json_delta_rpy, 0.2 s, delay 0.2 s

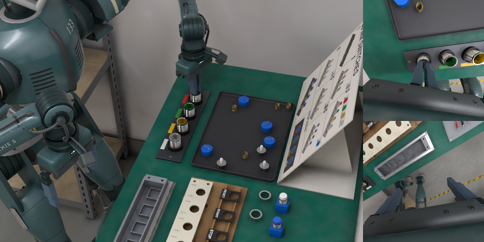R 379 -243 240, 0 0 -100, 0 -100 0, 110. L 305 324 55, 1 0 -100, -7 -100 0, 7. Base. Camera 1076 -783 1195, -44 58 -68, 82 57 -4

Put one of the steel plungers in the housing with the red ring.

{"left": {"grip": 0.14}}
